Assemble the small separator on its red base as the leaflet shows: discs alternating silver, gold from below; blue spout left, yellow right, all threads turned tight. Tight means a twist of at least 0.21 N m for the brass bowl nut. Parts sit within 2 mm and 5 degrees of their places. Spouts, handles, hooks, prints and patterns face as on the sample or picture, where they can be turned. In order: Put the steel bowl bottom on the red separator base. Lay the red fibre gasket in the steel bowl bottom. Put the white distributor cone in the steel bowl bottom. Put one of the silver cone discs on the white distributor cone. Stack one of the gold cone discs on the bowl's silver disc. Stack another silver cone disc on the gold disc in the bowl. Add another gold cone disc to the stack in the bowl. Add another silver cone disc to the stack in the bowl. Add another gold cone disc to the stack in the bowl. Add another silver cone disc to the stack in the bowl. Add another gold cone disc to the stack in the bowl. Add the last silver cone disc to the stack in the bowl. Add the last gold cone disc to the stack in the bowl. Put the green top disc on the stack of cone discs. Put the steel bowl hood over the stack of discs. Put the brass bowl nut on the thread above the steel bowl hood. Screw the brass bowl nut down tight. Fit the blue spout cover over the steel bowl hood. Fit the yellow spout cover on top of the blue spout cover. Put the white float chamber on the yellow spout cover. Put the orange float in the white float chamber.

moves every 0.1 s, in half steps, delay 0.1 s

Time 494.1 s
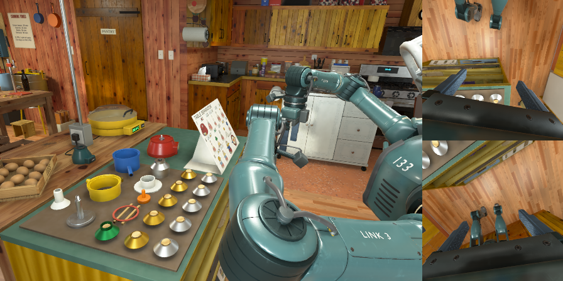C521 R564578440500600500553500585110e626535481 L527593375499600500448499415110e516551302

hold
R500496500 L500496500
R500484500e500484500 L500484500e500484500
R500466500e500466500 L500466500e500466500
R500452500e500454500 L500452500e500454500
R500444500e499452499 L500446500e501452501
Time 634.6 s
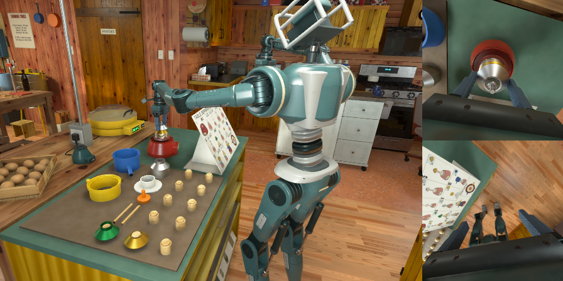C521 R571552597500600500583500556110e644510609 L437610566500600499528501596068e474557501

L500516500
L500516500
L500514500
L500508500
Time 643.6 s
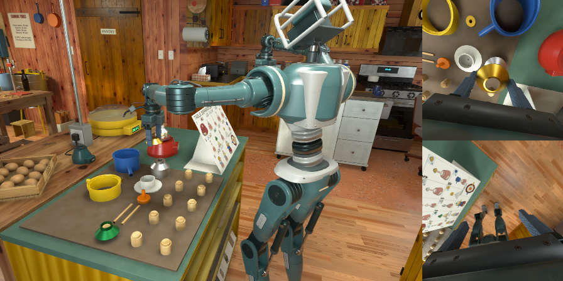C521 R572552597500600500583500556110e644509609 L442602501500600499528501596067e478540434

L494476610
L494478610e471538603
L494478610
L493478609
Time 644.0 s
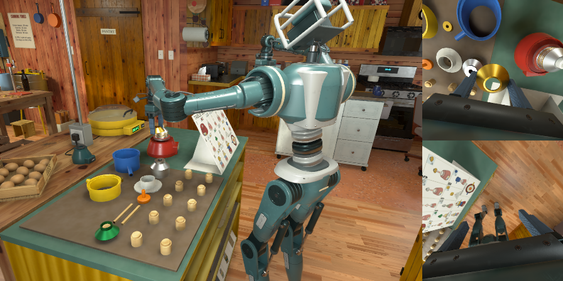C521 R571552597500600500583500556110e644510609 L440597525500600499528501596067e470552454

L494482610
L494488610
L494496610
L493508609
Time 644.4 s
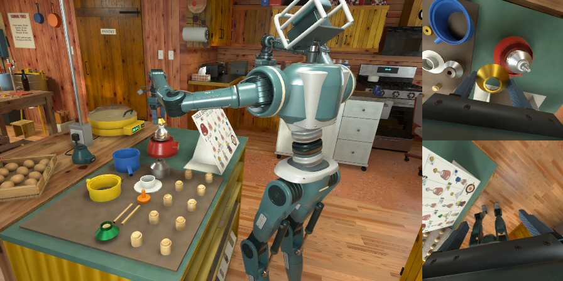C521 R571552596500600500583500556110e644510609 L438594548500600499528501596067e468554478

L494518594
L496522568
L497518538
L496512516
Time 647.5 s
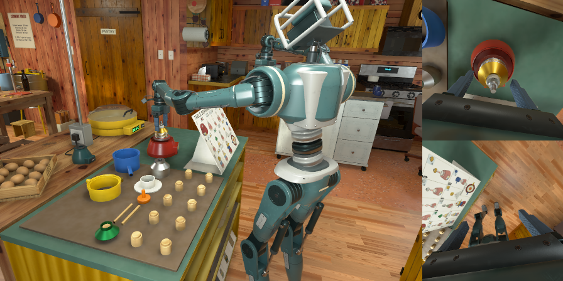C521 R571552597500600500583500556110e644510609 L437607565499600499528501596081e473557500

L492440421500488500500
L492468401500480500500
L492492393499476499500
L490506391499476499500
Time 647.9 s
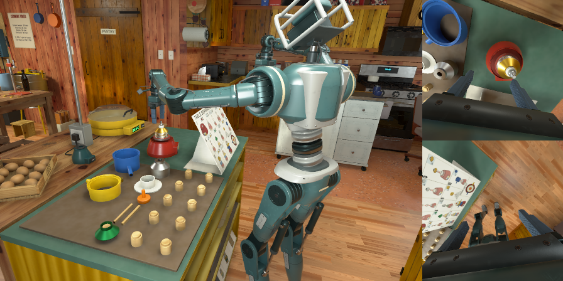C521 R572552597500600500583500556110e644510609 L436595550499600499520501598081e469554484

L490516394499478499500
L490522394501478499500
L490522394501480499500
L490522391500480500500
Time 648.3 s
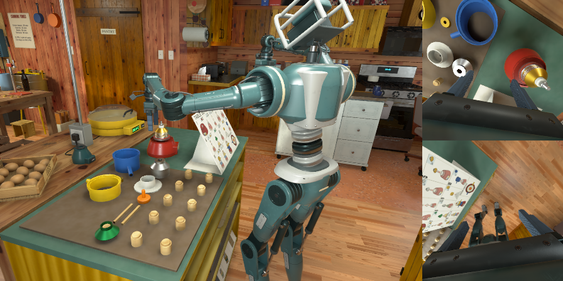C521 R572552597500600500583500556110e644510609 L434597528499600499504501600081e469554462

L492524393499480499500
L492524393499480499500
L490522394500480500500
L490522391500480500500
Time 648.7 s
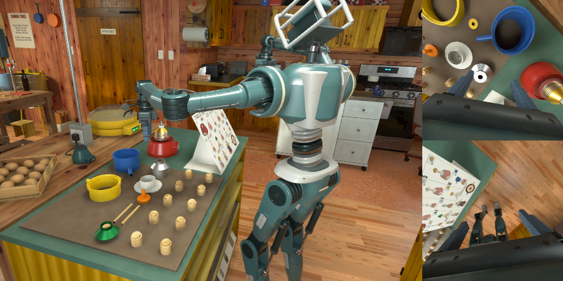C521 R572552597500600500583500556110e644510609 L433602506499600499489501599081e474547443

L492522393500480500500
L490524391500480500500
L490524391500480500500
L490524391499480499500
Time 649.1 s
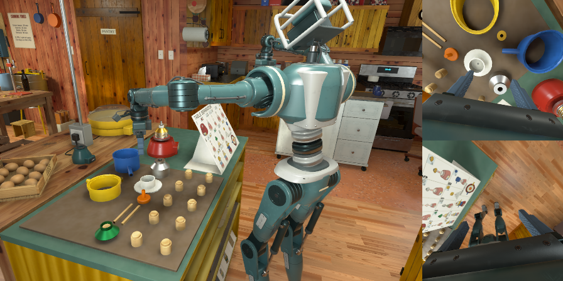C521 R572552597500600500583500556110e644510609 L431607483499600499475501597081e481536430

L492522393499480499500
L490522394500480500500e529472472
L490522391500480500500
L490522394500480500500
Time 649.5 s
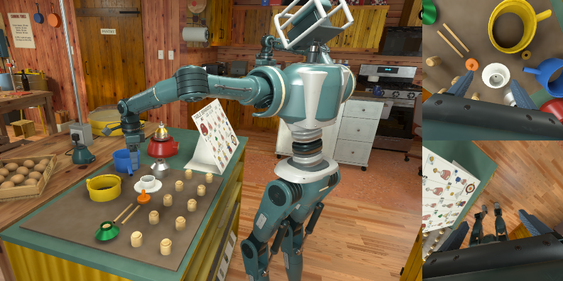C521 R572552597500600500583500556110e644510609 L430612460500600499461501592081e488528423

L490522394500480500500
L490524394500480500500
L490524394500480500500
L490528394500478500500
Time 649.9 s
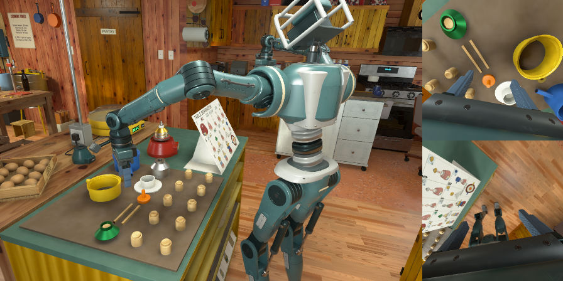C521 R572552597500600500583500556110e644510609 L428616438500600499448501586081e491525420

L490530394500476500500
L490534400499478499500
L492538401497484500500
L492538415499490501500
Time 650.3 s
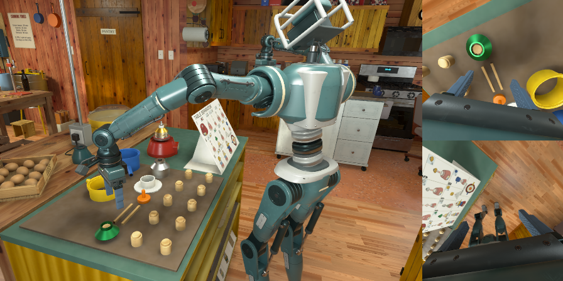C521 R572552596500600500583500556110e644510609 L427622416501600500435501576081e490528420

L494532436499494501500
L496522463
hold
L500502497
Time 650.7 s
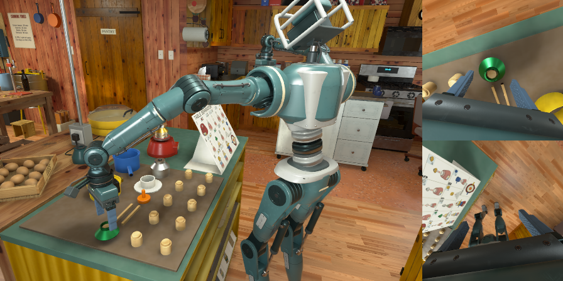C521 R571552596500600500583500556110e644510609 L426629403500600499432501573081e487535423

hold
hold
hold
L500512500
L500524500
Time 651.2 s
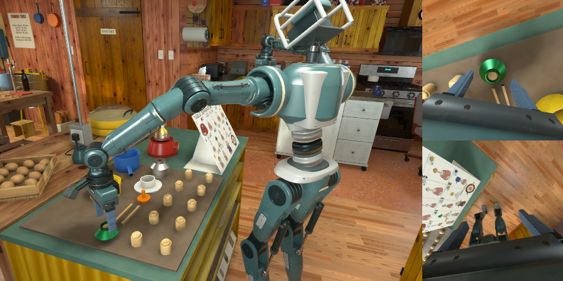C521 R572552597500600500583500556110e644510609 L426629402500600499432501573081e487535423

L501536501
L500540500
L500534500
L497522500
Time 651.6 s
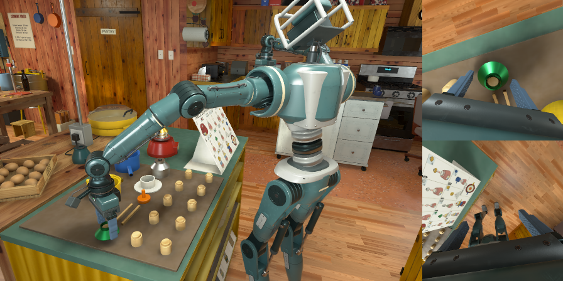C521 R572552596500600500583500556110e644510609 L426637402501600499432501573081e484539426

L500510500
hold
hold
hold
L500500500500500500460
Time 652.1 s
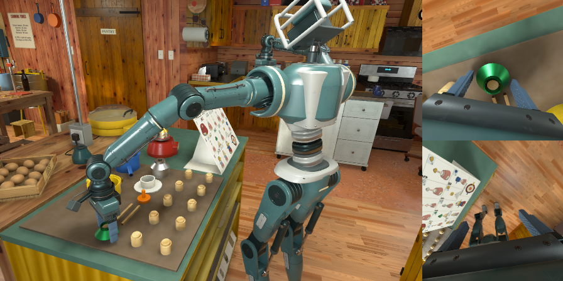C521 R572552597500600500583500556110e644510609 L426638402500600499432501573081e483541427

L500500500500500500460
L500500500500500500460
L500500500500500500460
L500500500500500500490
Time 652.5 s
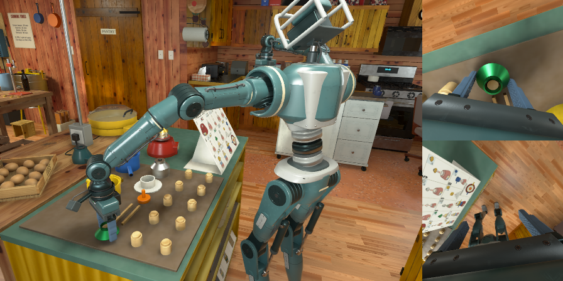C521 R572552597500600500583500556110e644510609 L426638402500600499432501573069e483541427

L500500500500500500490
L500490500500500500490
L500470500
L503452517501502499500e529468467
L505440547501506499500
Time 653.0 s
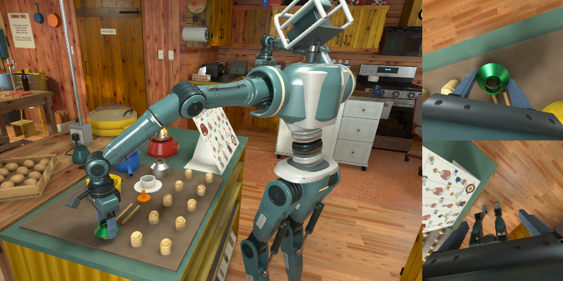C521 R571552597500600500583500556110e644510609 L426635402501600499432501573069e484539426

L506444578500514500500
L508454596500520500500
L508466607500522500500
L508472610500520500500
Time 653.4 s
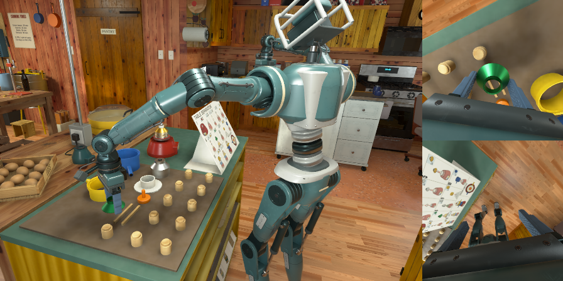C521 R572552597500600500583500556110e644510609 L427624419500600499440501580069e490530420

L510474612500520500500
L511472613503520500500
L510472612501520499500
L508472610501522499500e488514510
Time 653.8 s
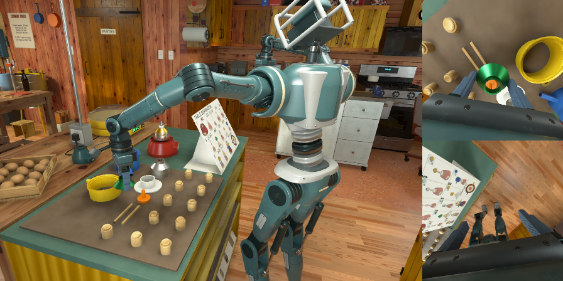C521 R572552597500600500583500556110e644510609 L428618442500600499452501588069e490527421

L510474612500522500500e482524513
L510474612501520501500
L511474610501520499500
L511474610501520499500
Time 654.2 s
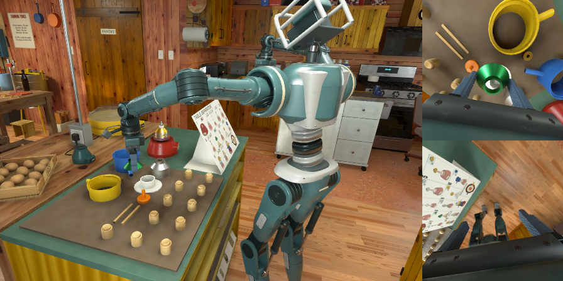C521 R572552596500600500583500556110e644509609 L430613465500600499466501594069e487530423

L510472612500522500500
L510472612500522500500
L508474610500520500500
L508474610500520500500
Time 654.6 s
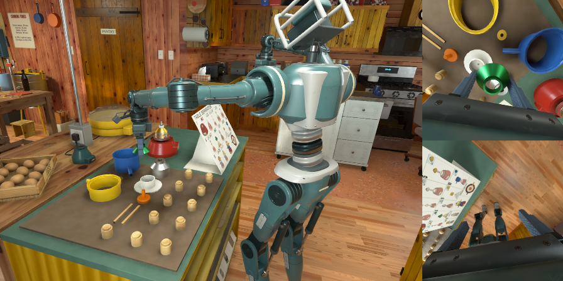C521 R572552597500600500583500556110e644510609 L431607489500600499481501598069e480538431

L510472612500520500500
L510472612500520500500
L510472612500520500500
L511474610501522501500
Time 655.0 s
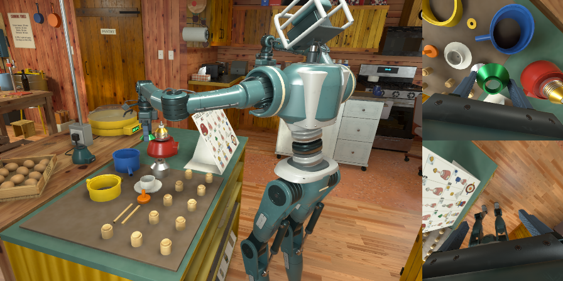C521 R572552597500600500583500556110e644510609 L433601512500600499495501600069e473549446

L510474612501522501500
L510474612500522500500
L510478612500522500500e493502609
L510482614500524500500
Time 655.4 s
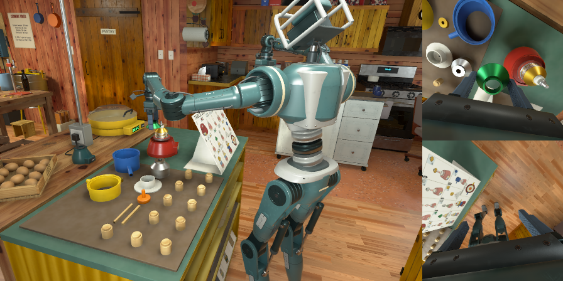C521 R572552596500600500583500556110e644510609 L435596535500600499511501599069e469554467

L510492612501522501500
L511504610501518501500
L508516596501514501500
L505520571500510500500
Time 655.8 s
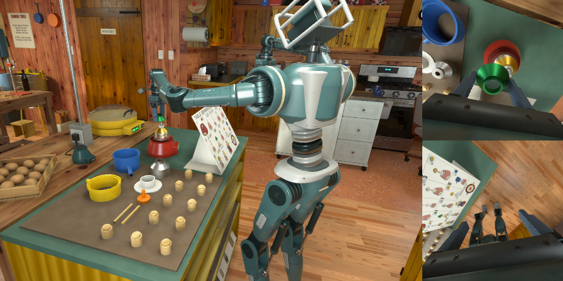C521 R572552597500600500583500556110e644509609 L437595558500600499525501597069e470553490

L502518541
hold
L500502503501500501500
hold
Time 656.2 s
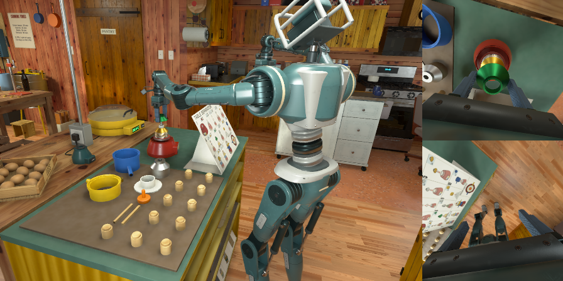C521 R572552597500600500583500556110e644509609 L437598566500600499528501596069e473553501

hold
hold
L499520499
L499538499
L500552500
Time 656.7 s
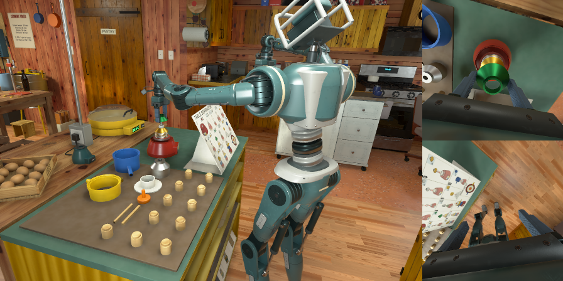C521 R572552597500600500583500556110e644509609 L437599566499600499528501596069e473553501

L500554500
L500542500
L500526500
L501514501
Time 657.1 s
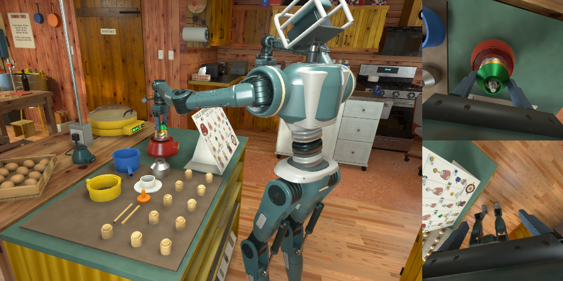C521 R572552597500600500583500556110e644509609 L437609565500600499528501596069e474558500

L500514500
L500508500
hold
hold
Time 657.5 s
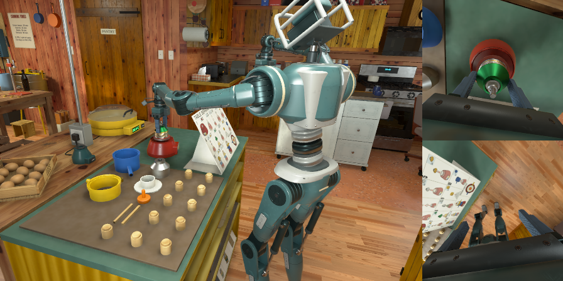C521 R572552597500600500583500556110e644509609 L437612566500600499528501596069e474559501

L500500500
L500500500500500500512
hold
hold
hold
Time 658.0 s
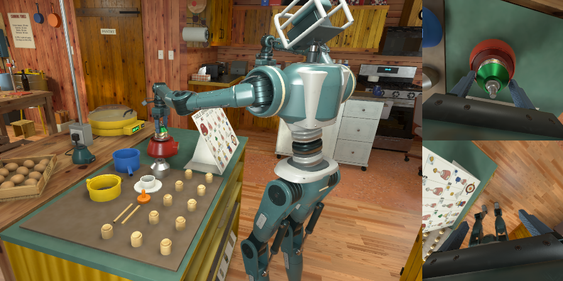C521 R572552597500600500583500556110e644509609 L437612566499600499528501596079e474559500

hold
hold
L501480499
L503460494
L515448473
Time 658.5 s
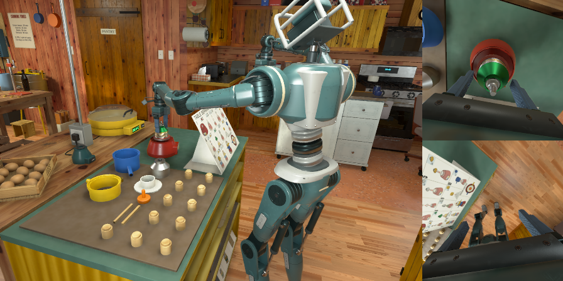C521 R571552597500600500583500556110e644509609 L437610565499600499528501596081e474558500

L530456448500500500481
L540480423
L547504407
L543520397
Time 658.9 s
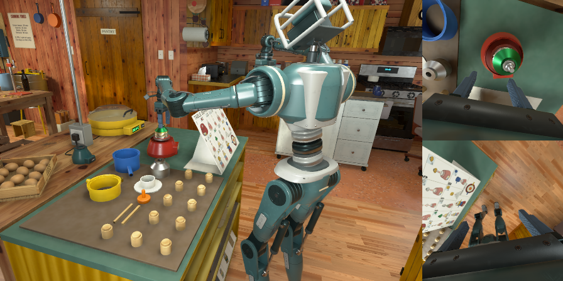C521 R572552597500600500583500556110e644509609 L444603554499600500528501596063e470557487

L531524395
L514524392
L500526390
L487528391
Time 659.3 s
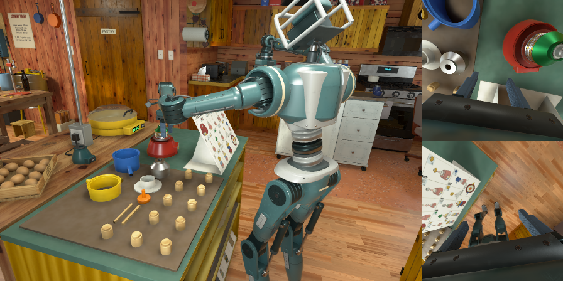C521 R572552597500600500583500556110e644510609 L449607532499600500528501596062e470557463

L482530394
L483536396
L490542403
L498538424
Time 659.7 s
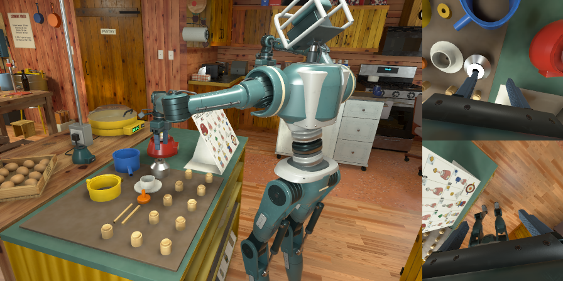C521 R572552597500600500583500556110e644510609 L446614510499600499528501596062e474549443

L502530449
L502516474
L500506492
hold
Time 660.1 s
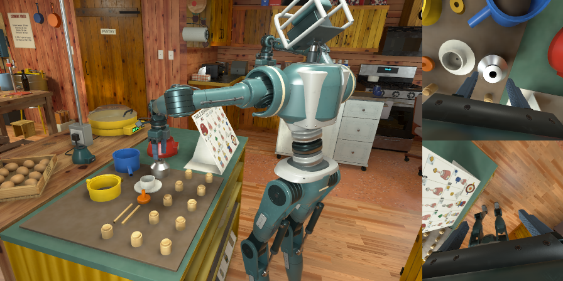C521 R572552597500600500583500556110e644509609 L447619501499600500529501596062e477543436

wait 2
L500516500
L500532500
L500538500
L501528501
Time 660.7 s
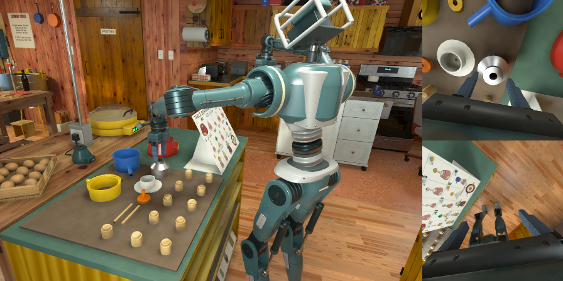C521 R572552597500600500583500556110e644509609 L447623501500600499529501596062e477544436

L500516500
L500506500
hold
hold
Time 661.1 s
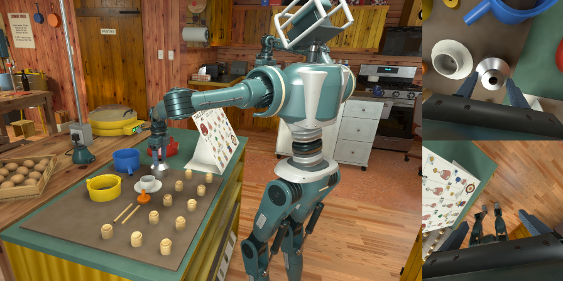C521 R572552597500600500583500556110e644509609 L447627501500600499529501596062e477546437

L500500500500500500460
L500500500500500500460
L500500500500500500460
L500500500500500500460
L500500500500500500490
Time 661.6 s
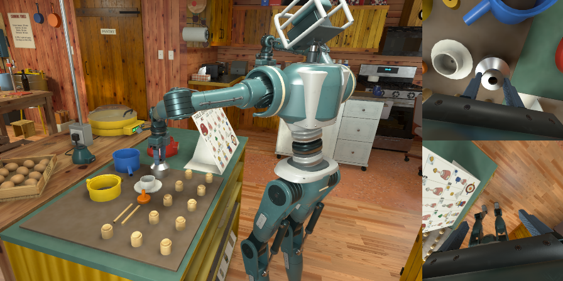C521 R572552597500600500583500556110e644509609 L447626501500600499529501596046e477546437

L500500500500500500490
L500490500500500500490
L500474500
L497446509
L496420524
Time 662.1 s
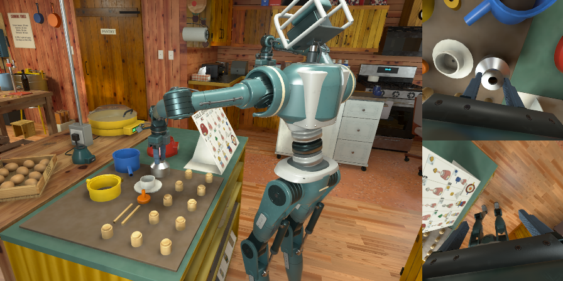C521 R571552597500600500583500556110e644510609 L447624501500600499529501596046e477545437

L494410544
L493414560
L490422571
L488430580
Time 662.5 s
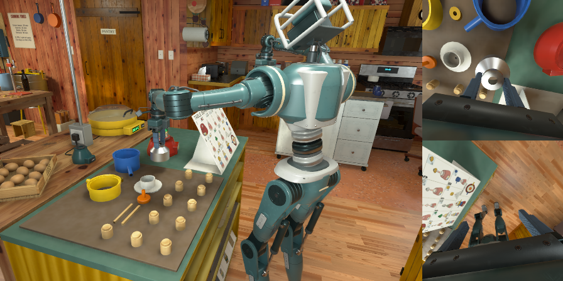C521 R572552596500600500583500556110e644509609 L445607509500600499528501596046e475547440

L488436585e474524588
L490438589e477518597
L488442591e481508604
L488448594
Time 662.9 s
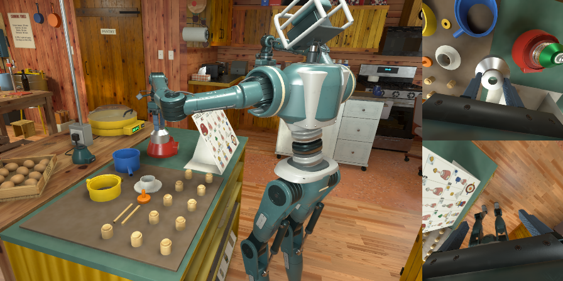C521 R571552597500600500583500556110e644510609 L443594526500600499528501596046e470552458

L488452596
L487458598e500474608
L487468598e507466606
L486478599
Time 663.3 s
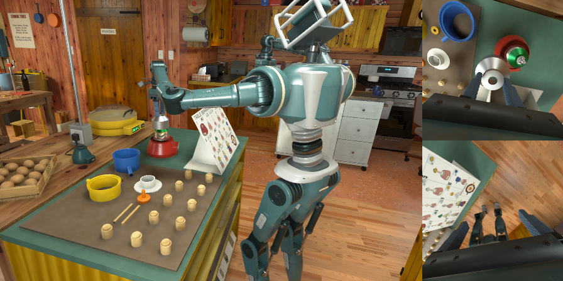C521 R571552597500600500583500556110e644509609 L440584546500600499528501596046e468551480

L490490589
L490500568
L494504541
L496504516
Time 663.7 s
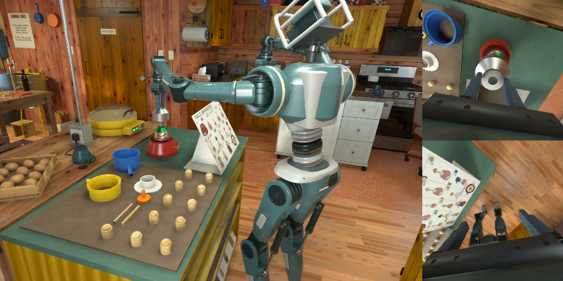C521 R572552597500600500583500556110e644509609 L437581564500600499528501596046e472545500

hold
hold
hold
hold
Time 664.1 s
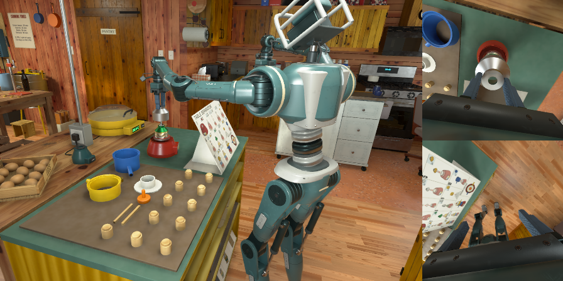C521 R571552596500600500583500556110e644509609 L437582566499600499528501596046e473545502

L501516501
L503534500
L501558499
L500572500
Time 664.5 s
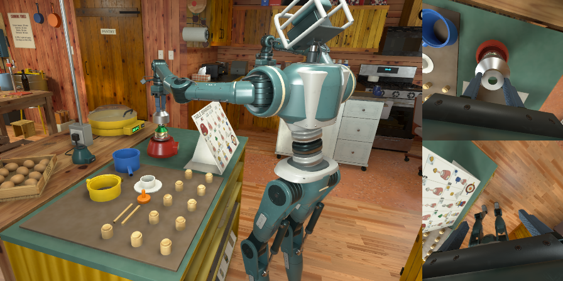C521 R572552597500600500583500556110e644509609 L437586566499600499528501596046e472546502

L500576500
L500566500
L499546499
L499528499
